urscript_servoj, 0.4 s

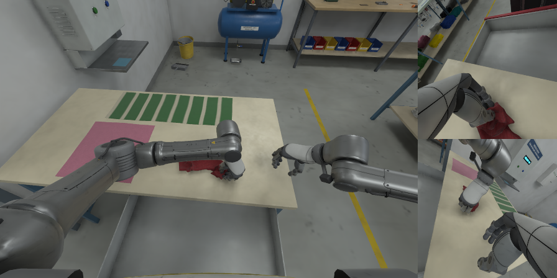R joints 21 80 -54 134 43 -37 25, 464 -287 924, 0 1 -100, 70 71 1, 40, tips 14 22 135, 25 79 135, 7 78 135, -11 79 131. L joints 53 15 -72 97 64 -83 -45, 489 -68 842, 27 30 -91, 61 68 41, 5, tips 16 -38 135, 25 -60 136, 7 -59 136, -11 -58 132. Torso joints 813. Base. Head 0 50. Camera 132 -3 1506, 64 0 -77, 0 -100 0
servoj([0.3584, 1.3973, -0.9484, 2.3372, 0.7582, -0.6445, 0.4278]) # right
rq_move(157) # right
set_thumb([0.014, 0.022, 0.135]) # right
set_index([0.025, 0.079, 0.135]) # right
set_middle([0.007, 0.078, 0.135]) # right
set_ring([-0.011, 0.079, 0.131]) # right
servoj([0.9293, 0.2660, -1.2542, 1.6998, 1.1091, -1.4570, -0.7936]) # left
rq_move(243) # left
set_thumb([0.016, -0.038, 0.135]) # left
set_index([0.025, -0.060, 0.136]) # left
set_middle([0.007, -0.059, 0.136]) # left
set_ring([-0.011, -0.058, 0.132]) # left
set_torso([0.813])
set_base([0.000, 0.000, 0.0000])
set_head([-0.0013, 0.8775])

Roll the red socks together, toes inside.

set_index([0.025, 0.078, 0.136]) # right
set_middle([0.007, 0.078, 0.136]) # right
servoj([0.9249, 0.2759, -1.2421, 1.6917, 1.1281, -1.4462, -0.8175]) # left
rq_move(255) # left
set_thumb([0.017, -0.047, 0.134]) # left
set_index([0.025, -0.051, 0.135]) # left
set_middle([0.007, -0.051, 0.135]) # left
set_ring([-0.011, -0.051, 0.132]) # left
